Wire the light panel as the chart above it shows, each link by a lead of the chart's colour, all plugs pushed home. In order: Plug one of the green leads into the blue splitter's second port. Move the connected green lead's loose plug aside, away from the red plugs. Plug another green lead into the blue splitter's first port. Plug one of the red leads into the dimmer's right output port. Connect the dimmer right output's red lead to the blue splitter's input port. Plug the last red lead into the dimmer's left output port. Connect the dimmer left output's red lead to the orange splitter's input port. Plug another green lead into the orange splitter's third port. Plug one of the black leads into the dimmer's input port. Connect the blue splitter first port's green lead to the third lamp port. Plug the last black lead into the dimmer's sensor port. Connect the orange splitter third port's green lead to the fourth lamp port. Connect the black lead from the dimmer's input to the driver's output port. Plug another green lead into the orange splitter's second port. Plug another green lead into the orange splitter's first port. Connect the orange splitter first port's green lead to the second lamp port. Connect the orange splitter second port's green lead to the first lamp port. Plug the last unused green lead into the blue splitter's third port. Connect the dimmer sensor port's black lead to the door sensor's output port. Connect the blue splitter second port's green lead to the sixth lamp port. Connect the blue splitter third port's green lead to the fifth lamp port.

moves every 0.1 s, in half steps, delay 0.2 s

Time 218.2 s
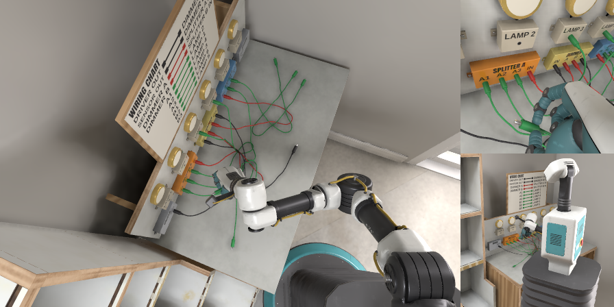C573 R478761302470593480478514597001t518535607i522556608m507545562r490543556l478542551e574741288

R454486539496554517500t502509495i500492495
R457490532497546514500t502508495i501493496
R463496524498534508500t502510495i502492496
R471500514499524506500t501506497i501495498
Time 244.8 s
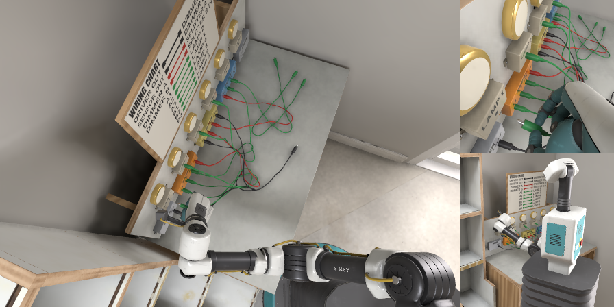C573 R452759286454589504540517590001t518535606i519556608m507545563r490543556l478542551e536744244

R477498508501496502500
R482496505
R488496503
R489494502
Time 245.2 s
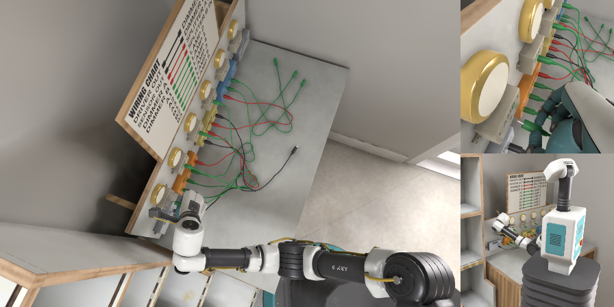C573 R448760287454589503538517591001t518535606i519556608m507545563r490543556l478542551e533742245

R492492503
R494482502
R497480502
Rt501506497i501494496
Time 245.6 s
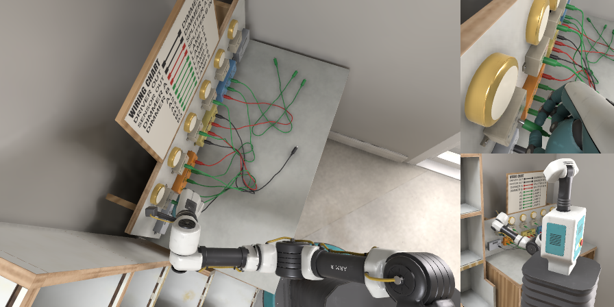C573 R446759288454589503538517591001t518535606i519556608m507545563r490543556l478542551e531741246

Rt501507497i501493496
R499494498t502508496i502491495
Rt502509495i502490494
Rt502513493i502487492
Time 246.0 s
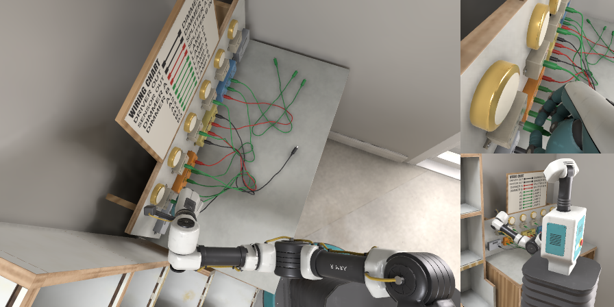C573 R446757289454589503538517591001t518535606i519557608m507545563r490543556l478542551e531740246

R494492499t503519489i504482487m500500501r500500501l500500501
R490492499t503521487i504480485
R487492499t504522486i503478483
R487494501i505478484m500500499r500501499
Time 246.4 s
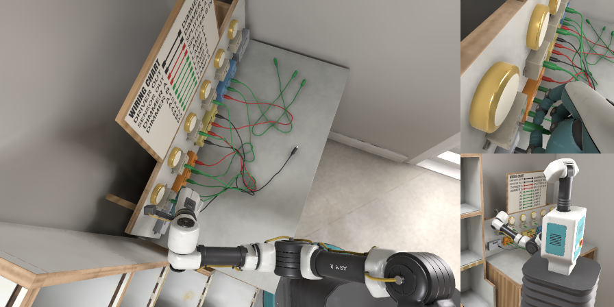C573 R445757289454589503539517591000t517535606i519557609m507545563r490543557l478542551e530739246

R485494502l500500499
R483494504
R483496504
hold
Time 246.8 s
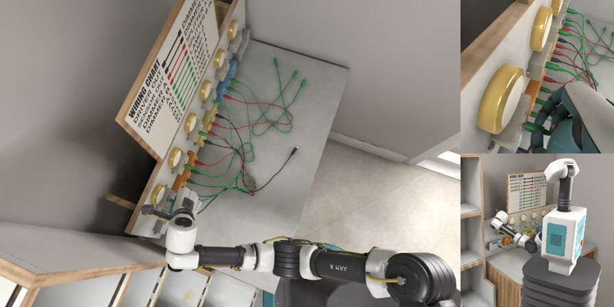C573 R444757289454589503539517591000t516536606i518557609m507545563r490543556l478542551e529738246

hold
hold
hold
R496494498t503511494i503488492
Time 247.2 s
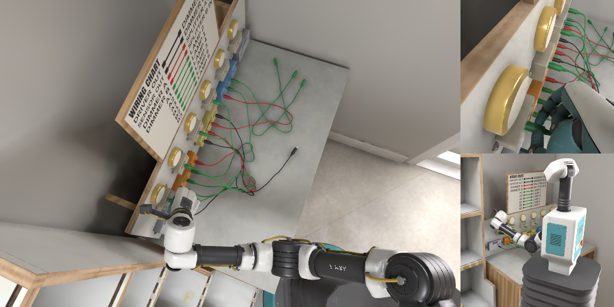C573 R443757289454589503539517591000t516536606i518557609m507545563r490543556l478542551e528738246

R498494497t499500500i500499500
Rt500498500i500502500
R498494497t500495501i499504500
Rt501493501i499507499m500499503r500499502l500499501
Rt501497500m500499507r500498505l501497503
Ri499503499m500499509r500499504l500499504
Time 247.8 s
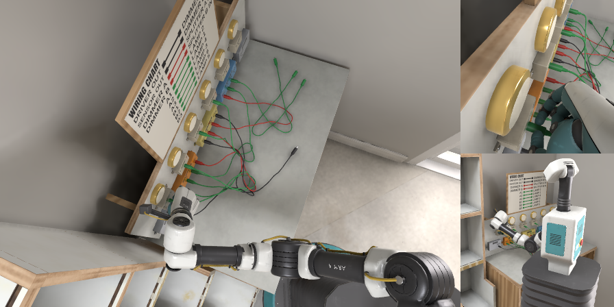C573 R442757289454589503538517591004t516533606i518560609m507545563r490543556l478542551e528738246

R503494498t501499499i500501499r500498506l501499503
R504488500t501498500m499500505r500499505l501500506
R507482500
R513472499r500500502
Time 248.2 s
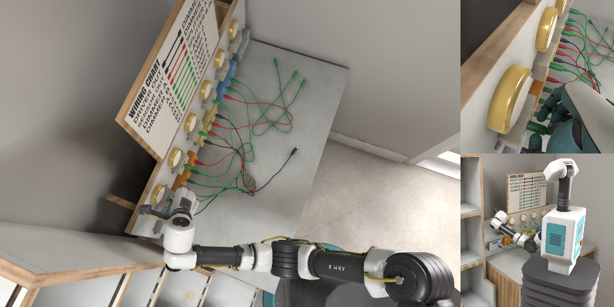C573 R443757289454589503538517591009t517530606i518565608m507543572r490541562l478540555e528738246

R519468497m500500501r500500502
R532464491498496501500
R546468487498490501500
R569470485498480501500
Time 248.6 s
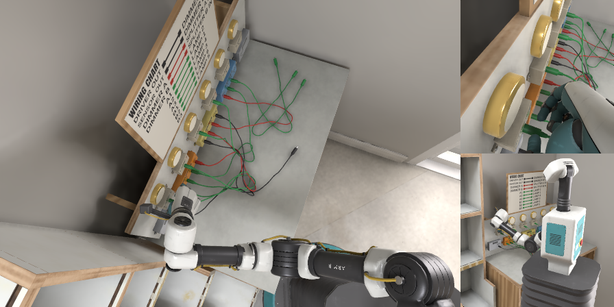C573 R445752289454589503538517591010t518529606i518565608m506543574r490541565l479539559e529739247

R586476483500474500500
R605482483500468500500
R616490481502464499500
R613498480502464499500
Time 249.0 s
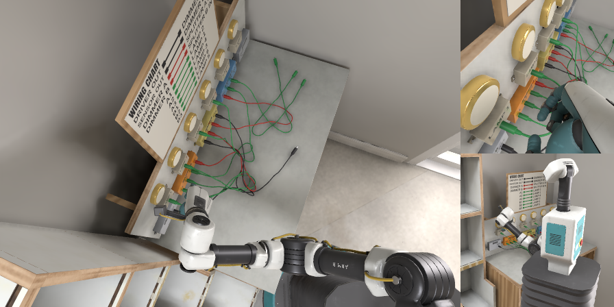C573 R458748286453588496526518595010t518529606i518565608m506543574r490541566l479539559e541747250

R603502480503468498500
R586506479502476499500
R565506480499484498500
R538504485
